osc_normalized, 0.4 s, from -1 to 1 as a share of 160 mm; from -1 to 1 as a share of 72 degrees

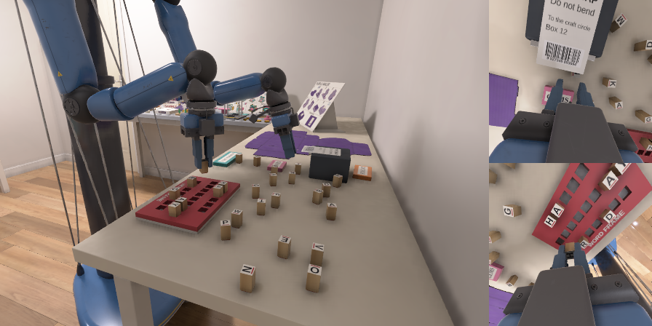R 430 -137 82, -1 0 -100, -66 -75 0, 17. L 601 105 66, 29 3 -96, 9 -100 0, 30. Base. Camera 752 -659 289, -35 88 -32, 93 38 2

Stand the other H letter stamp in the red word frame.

[0.081, -0.387, -0.026, -0.002, -0.001, -0.525, 1.00, 0.019, -0.051, -0.064, 0.003, -0.020, 0.001, 0.36, 0.000, 0.000, 0.000]
